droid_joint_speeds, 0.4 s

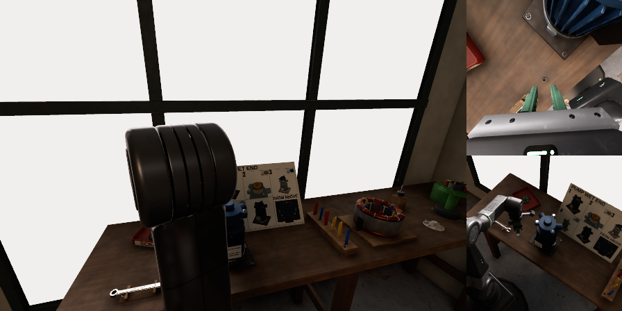R joints -25 16 101 0 63 60, 422 98 838, 0 0 -100, -57 -82 0, 26. Torso joints 264. Base. Camera -77 -9 1350, 95 -9 -30, -10 -100 0

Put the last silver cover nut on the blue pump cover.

[-0.01, 0.15, 0.13, 0.00, -0.27, -0.33, 0.76, 0.000, 0.000, 0.000, 0.000]
